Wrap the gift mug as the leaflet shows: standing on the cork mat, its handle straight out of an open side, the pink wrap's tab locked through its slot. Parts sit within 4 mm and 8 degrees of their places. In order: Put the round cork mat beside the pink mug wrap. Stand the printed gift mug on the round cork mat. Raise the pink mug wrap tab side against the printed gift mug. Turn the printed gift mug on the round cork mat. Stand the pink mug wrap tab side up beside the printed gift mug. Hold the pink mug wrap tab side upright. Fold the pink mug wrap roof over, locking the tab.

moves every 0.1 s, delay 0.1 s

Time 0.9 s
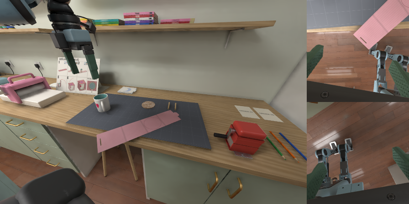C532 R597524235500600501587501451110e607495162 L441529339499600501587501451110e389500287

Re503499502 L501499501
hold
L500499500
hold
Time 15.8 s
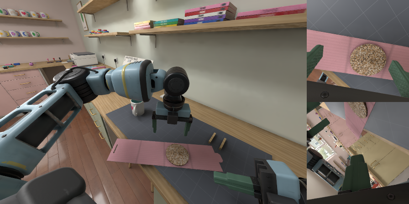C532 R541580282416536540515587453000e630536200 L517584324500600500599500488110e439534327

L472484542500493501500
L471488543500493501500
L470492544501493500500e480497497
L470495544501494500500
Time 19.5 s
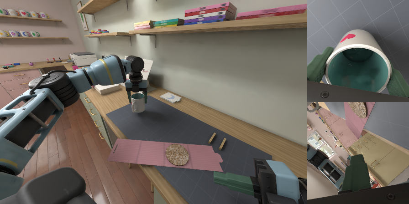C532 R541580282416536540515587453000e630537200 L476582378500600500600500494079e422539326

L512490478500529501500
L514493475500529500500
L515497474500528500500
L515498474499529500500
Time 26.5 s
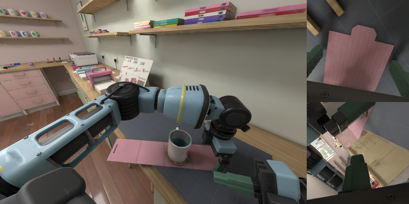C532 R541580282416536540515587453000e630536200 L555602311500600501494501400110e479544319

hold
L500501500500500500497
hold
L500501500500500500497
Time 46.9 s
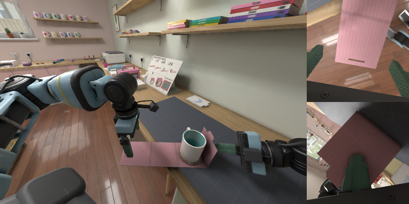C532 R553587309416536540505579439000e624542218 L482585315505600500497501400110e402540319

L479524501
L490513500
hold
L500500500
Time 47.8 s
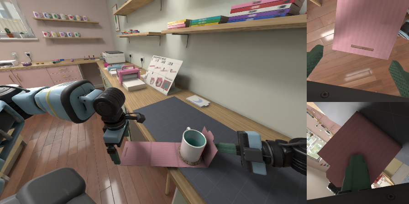C532 R553586309416536540505579439000e624542218 L469598315500600500498500400110e392545314

L500511499
hold
L500502500
hold
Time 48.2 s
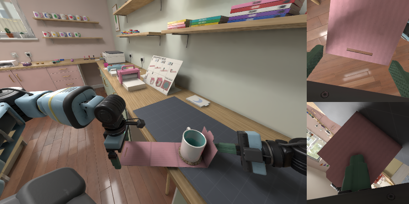C532 R553586309416536540505579439000e624542218 L469602314500600500500500400110e392547314

L500500500500500500497
hold
L500500500500500500497
hold
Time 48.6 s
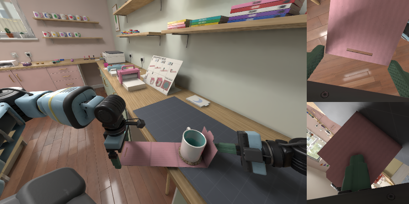C532 R553586309416536540505579439000e624542218 L469603314500600500500500400107e392547314

L500500500500500500497
hold
hold
L500500500500500500496
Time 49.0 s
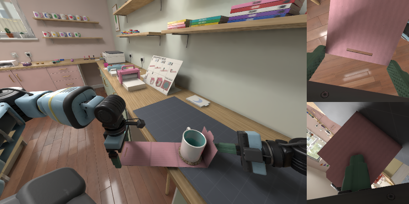C532 R553586309416536540505579439000e624542218 L469603314500600500500500400103e392547314

L500500500500500500509
hold
hold
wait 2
L501487500
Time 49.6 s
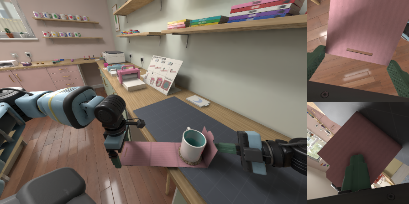C532 R553586309416536540505579439000e624542218 L469603314500600500500500400103e392547314

L502474500
L504467500
L507465500
L510464501e511483505
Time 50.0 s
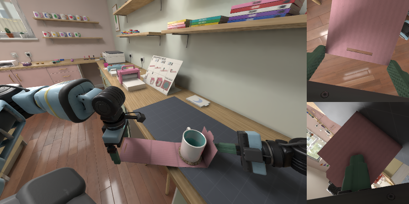C532 R553586309416536540505579439000e624542218 L469594314500600500500500400104e393544315

L512465501e514480505
L514466500
L516467500
L520468500
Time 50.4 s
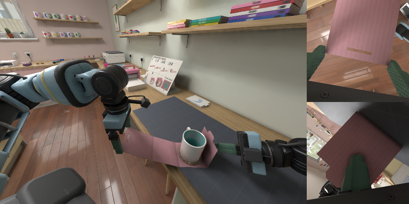C532 R553587309416536540505579439000e624542218 L474580314500600500499500400104e399536317

L522470500
L524473500
L526474500
L528476499
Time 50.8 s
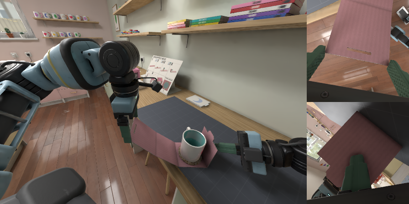C532 R553586309416536540505579439000e624542218 L484565314500600500499500400104e410529320

L530478499
L532480500500500500500e533482502
L533483500
L534486500
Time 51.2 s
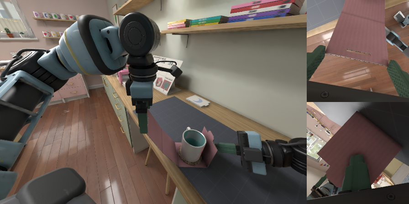C532 R553587309416536540505579439000e624542218 L496555314500600499499499400104e424522322

L535489500
L535492500
L533495500
L532498500
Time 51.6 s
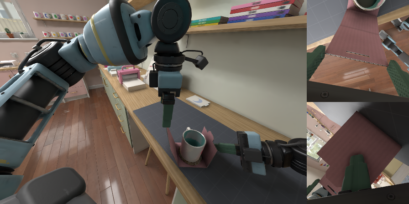C532 R553587309416536540505579439000e624542218 L511550314500600499499499400104e439518322

L532501500e529494495
L532505501
L532508501
L530513501
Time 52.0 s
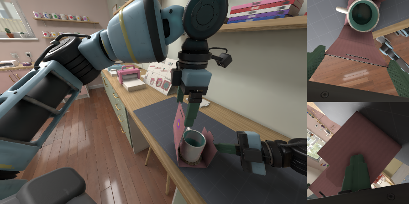C532 R553587309416536540505579439000e624542218 L525549314500600499499499400104e452516320

L528516501
L524521501
L521525501
L516528501
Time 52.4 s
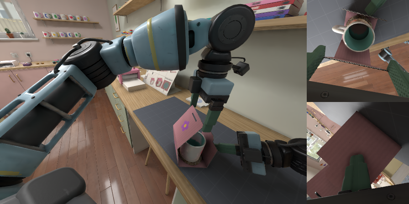C532 R553587309416536540505579439000e624542218 L536555314500600499500499400104e463518319

L513529500e508511501
L508527500
L505523500
L502514500
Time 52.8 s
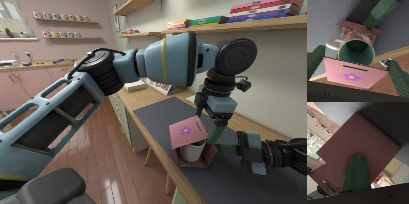C532 R553587309416536540505579439000e624542218 L542567314500600500500500400104e467523319

hold
hold
hold
L507501500500500502507
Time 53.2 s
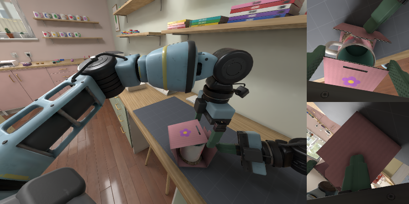C532 R553587309416536540505579439000e624542218 L543570314500600500500500400103e467525320

L515502500500500503500
L519503500500500504500
L518503500500500504500
L516503501500500504500
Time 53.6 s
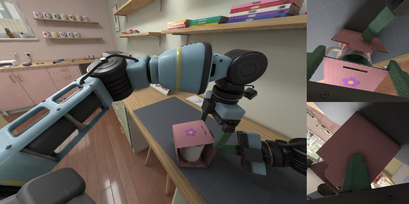C532 R553587309416536540505579439000e624542218 L548571314495600500500500400103e474525317

L514503501500500503500
L511503500501500503500
L509503500
L505502500501500501500
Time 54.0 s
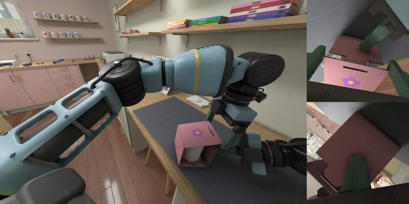C532 R553587309416536540505579439000e624542218 L554572314490599500500500400103e483526312

hold
hold
hold
L500501501500500501500
L500503501500500503500
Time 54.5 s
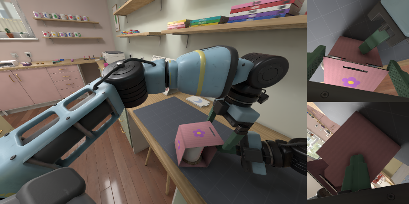C532 R553587309416536540505579439000e624542218 L555572314489599500500500400103e485527311

L500505501500501505500
L500505501500501505500
L499505501501500505500
L498505501501500505500
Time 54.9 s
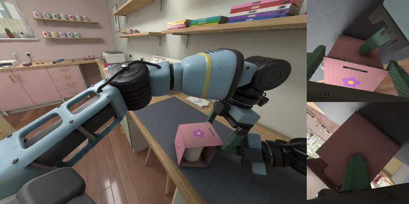C532 R553587309416536540505579439000e624542218 L555574314483599499500499400103e488528309

L497506501500500505500
L496506501500501505500
L497505500500501505500
L498505500500500505500
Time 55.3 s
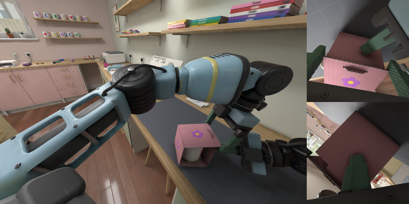C532 R553587309416536540505579439000e624542218 L554576314476597500500500400103e491529308

L499505500501500505500e508500493
L499505500500500504500e507499494
L499504501500500503500e505498495
L500503501500500502500
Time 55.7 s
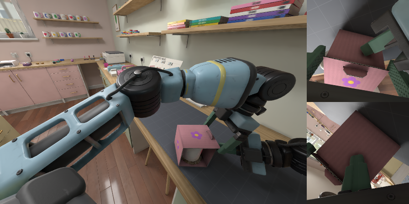C532 R553587309416536540505579439000e624542218 L553578314469595500500500400103e494530305

hold
hold
L500499501500500498490
L500497500500500496510
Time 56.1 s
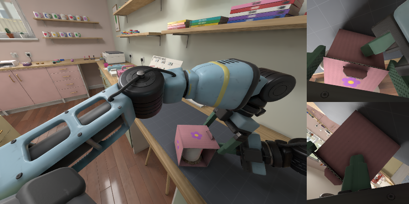C532 R553587309416536540505579439000e624542218 L553579314467594500500500400103e495530304

L500497500500501496500
R502500500500500500540 L500496500
R513498498500500500540 L500487500
R526496494500500500540 L499475500
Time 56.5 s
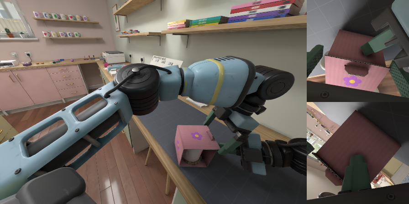C532 R553587309416536540505579439000e625542218 L553578314471596500500500400110e493528306

R537493489500500500540 L493465499e493473494
R543492485500500500529 L484460499e486468498
R537493485 L474462498e476472506
R528495489 L467467497
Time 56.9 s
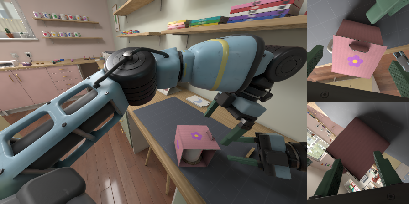C532 R567585305416536540505579439059e627542211 L550564314471596500499500400110e490519304

R514498495 L470475498500499501500
R505499499 L477481499
L488491499
hold
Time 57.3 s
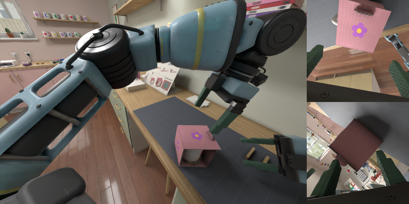C532 R575583302416536540505579439060e629541206 L539553313471596500500500400110e478512308

hold
L501500500
hold
hold
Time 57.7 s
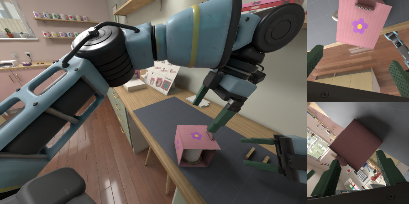C532 R575583302416536540505579439060e629541206 L537551312471596500500500400110e477511309

hold
hold
hold
hold
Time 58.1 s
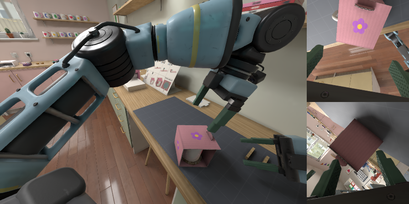C532 R575583302416536540505579439060e629541206 L537551312471596500500500400110e477511308

hold
hold
hold
hold
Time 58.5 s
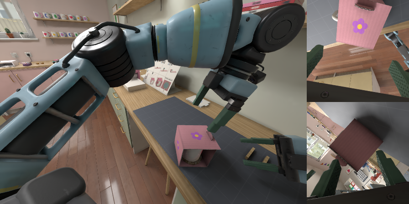C532 R575583302416536540505579439060e629541206 L537552312471596500500500400110e477511308

done
